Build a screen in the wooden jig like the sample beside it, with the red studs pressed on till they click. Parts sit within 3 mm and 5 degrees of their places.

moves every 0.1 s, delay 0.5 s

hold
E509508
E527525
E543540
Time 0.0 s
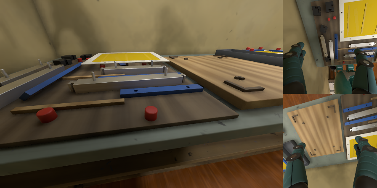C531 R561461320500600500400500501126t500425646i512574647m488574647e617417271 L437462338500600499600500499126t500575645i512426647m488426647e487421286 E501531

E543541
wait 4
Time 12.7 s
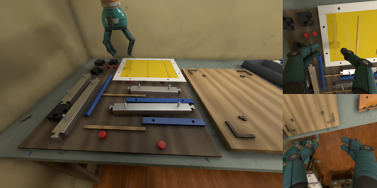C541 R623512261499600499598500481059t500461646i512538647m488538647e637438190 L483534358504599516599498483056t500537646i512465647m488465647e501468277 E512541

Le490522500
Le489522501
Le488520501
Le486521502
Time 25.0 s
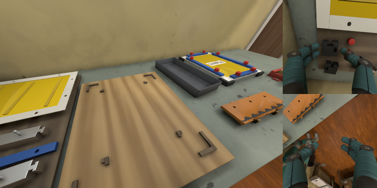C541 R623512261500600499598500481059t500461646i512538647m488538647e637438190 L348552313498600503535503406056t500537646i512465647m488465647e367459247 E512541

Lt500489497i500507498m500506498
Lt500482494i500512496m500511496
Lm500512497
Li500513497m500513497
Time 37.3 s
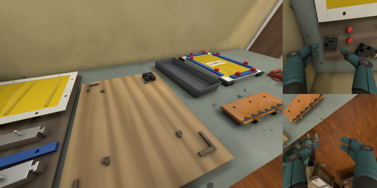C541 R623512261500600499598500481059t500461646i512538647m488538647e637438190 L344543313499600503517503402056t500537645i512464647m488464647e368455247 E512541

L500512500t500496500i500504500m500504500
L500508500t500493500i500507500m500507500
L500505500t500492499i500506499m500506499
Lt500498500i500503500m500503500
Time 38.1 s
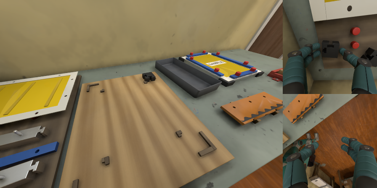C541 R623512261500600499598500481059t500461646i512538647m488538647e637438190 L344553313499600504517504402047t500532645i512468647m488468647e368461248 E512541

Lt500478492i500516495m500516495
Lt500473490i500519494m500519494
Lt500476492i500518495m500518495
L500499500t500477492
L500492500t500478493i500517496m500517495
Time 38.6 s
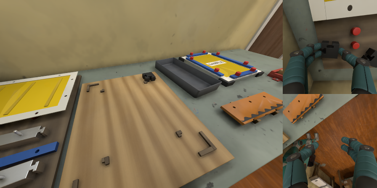C541 R623512261500600499598500481059t500461646i512538647m488538647e637438190 L343554313499600504517504402042t500530645i512471647m488471647e368461249 E512541

L500483500t500479493
L501474500500501500500i500516496m500516496
L505470500500502500500t500480494
L516475501500506499500m500515496
L530484502500510499500
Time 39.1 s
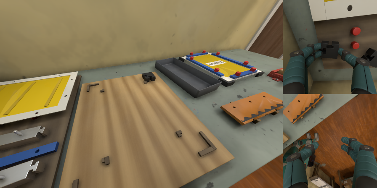C541 R623512261500600499598500481059t500461646i512538647m488538647e637438189 L344553313499600504517504402038t500528645i512472646m488473646e368461248 E512541

L546492502500515499500t500481494i500515496
L556497503501519499500
L561499503501521499500
L562500503501522498500t500482494i500514496m500514496
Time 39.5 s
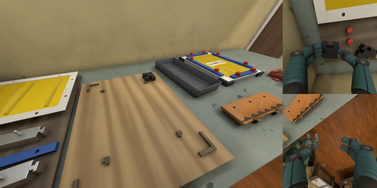C541 R623512261500600499598500481059t500461646i512538647m488538647e637438190 L345542313499600504515504401039t500528645i512472646m488472647e368455246 E512541

L562500504500522498500
L562500504500521498500
L562499504500521498500
L562500503500521498500
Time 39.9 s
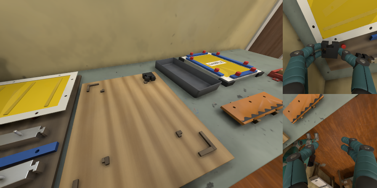C541 R623512261500600499598500481059t500461646i512538647m488538647e637438190 L366539314501600505491505401039t500528645i512472646m488472646e368449244 E512541

L562500503500521498500e507517521
L562500503500521498500e511518526
L562500504500521498500
L562500503500522498500
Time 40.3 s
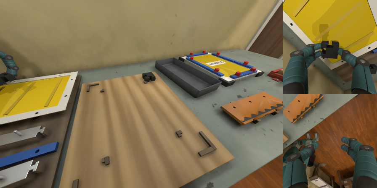C541 R623512261500600499598500481059t500461646i512538647m488538647e637438190 L392539316505600504460506408039t500528645i512472646m488472646e369451247 E512541

L561500503500522498500
L561500504500521498500
L558500504499519499500
L552500503499517499500
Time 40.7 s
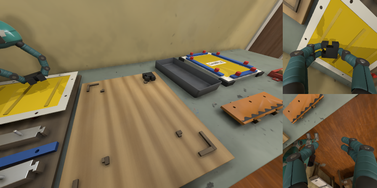C541 R623512261500600499598500481059t500461646i512538647m488538647e637438190 L419539317509600502434507425039t500528645i512472646m488472646e372459256 E512541

L540503502500514499500
L527507501500510499500
L515512500500505499500
L506515501
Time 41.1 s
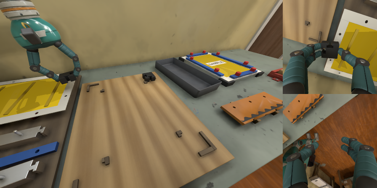C541 R623512261500600499598500481059t500461646i512538647m488538647e637438190 L446539319511599499414509450039t500528645i512472646m488472646e381470270 E512541

L501513500500500500500
L500509500
L500505500
L500503500
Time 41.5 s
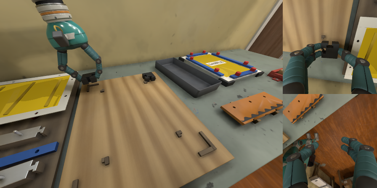C541 R623512261500600499598500481059t500461646i512538647m488538647e637438190 L461541319512599496406510466039t500528645i512472646m488472646e392476280 E512541

hold
hold
hold
L500503500501500500500
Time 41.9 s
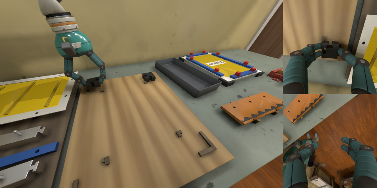C541 R623512261500600499598500481059t500461646i512538647m488538647e637438189 L462546319512599496406510467039t500528645i512472646m488472646e394479281 E512541

L500505499
L500505499501501499500
L499504500
L498502501500500500500
L497501502
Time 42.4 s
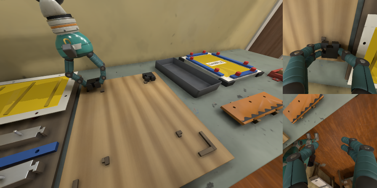C541 R623512261500600499598500481059t500461646i512538647m488538647e637438189 L462547320512599496406510467039t500528645i512472646m488472646e394480281 E512541

L499501501501500503500
L500502500502500505500e505497505
L501503499503500505500
L501503499503500504500
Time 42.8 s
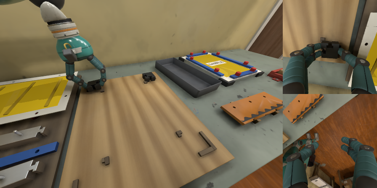C541 R623512261500600499598500481059t500461646i512538647m488538647e637438190 L462549319513599497406511468039t500528645i512472646m488472646e393481280 E512541

L501502500501500503500
hold
L500500500
hold
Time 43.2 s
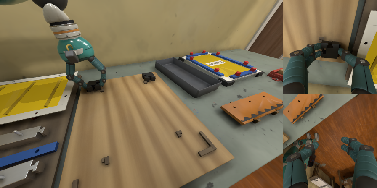C541 R623512261500600499598500481059t500461646i512538647m488538647e637438190 L461549320508600499406507468039t500528645i512472646m488472646e394480281 E512541

Lt500486496i500511497m500511497
Lt500495499i500504499m500504499
Lt500501500i500499500m500499500
L500501500t500502500i500498500m500498500
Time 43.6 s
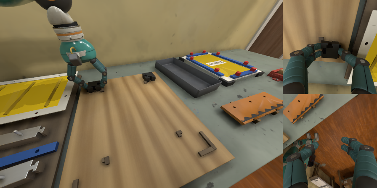C541 R623512261500600499598500481059t500461646i512538647m488538647e637438190 L462550320504600500405504468039t500528645i512472646m488472647e396480282 E512541

Lt500503500i500497500m500497500
Lt500504500i500496500m500496500
Lt500507500i500494500m500494500
L500500500
hold
L500497500
L499491500
L497484499500497500500t500495500i500505500m500505500
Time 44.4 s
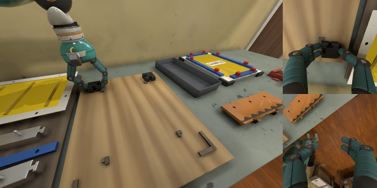C541 R623512261500600499598500481059t500461646i512538647m488538647e637438189 L461550320504600500405504468046t500531645i512469646m488469647e396481282 E512541

L489480494500491500500
L479482489500483500500m500505500
L466489482500473500500t500499500i500501500m500501500
L457496477500466500500t500492499i500506499m500506499
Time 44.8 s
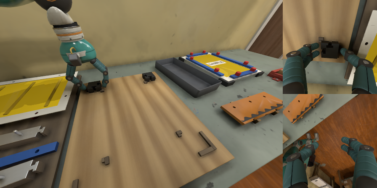C541 R623512261500600499598500481059t500461646i512538647m488538647e637438189 L461550320504600500405504468056t500537645i512464646m488464647e395480282 E512541

L452500475500463500500t500500501i500501500m500501500
L451500475500461500500t500493499i500506499m500507499
L452500475500461500500t500501501i500500501m500500501
L452500475500461500500m500499500
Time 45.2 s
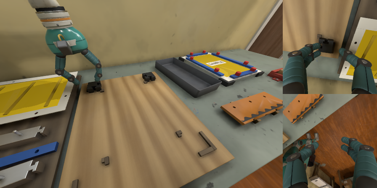C541 R623512261500600499598500481059t500461646i512538647m488538647e637438189 L457543317504600501411504456047t500533645i512468646m488468647e390476279 E512541

L451501475499461500500
L451500475499461500500
L451500475500461500500
L452500474500461500500
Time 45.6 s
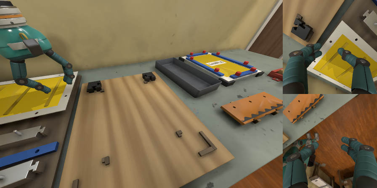C541 R623512261499600499598500481059t500461646i512538647m488538647e638438189 L437542307503600504446505416041t500529645i512471646m488472646e376467263 E512541

L452500475500461500500
L452500475499461500500
L451500475499461500500e508472479
L451500475500461500500
